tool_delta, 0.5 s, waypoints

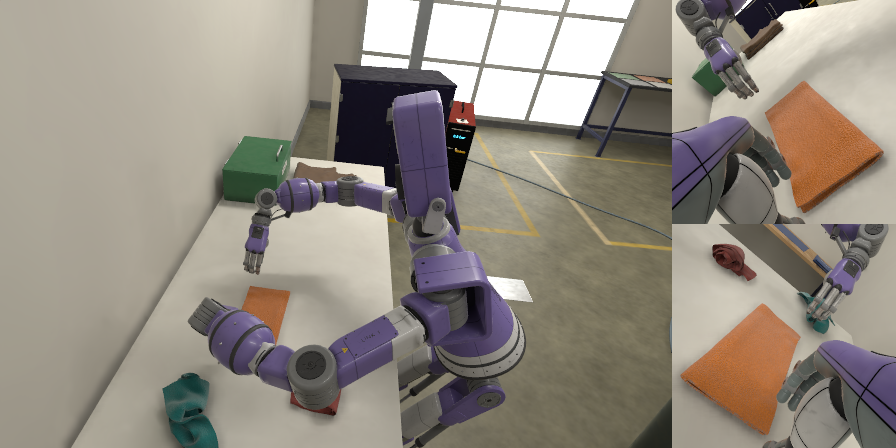R -180 904 1105, -7 100 -3, -10 -4 -99, 40, tips 15 19 124, 21 74 125, 5 74 126, -12 75 122. L -209 903 786, -7 100 4, -11 3 -99, 40, tips 15 -19 124, 21 -74 125, 4 -75 125, -12 -75 122. Base. Camera 991, 5 54 84, 100 -9 0

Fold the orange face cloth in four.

R508524500500500500515t500493500i500507500m499508500r500508500 L500499500500500500499t500500500i500500500m500500500r499500500 B500500500
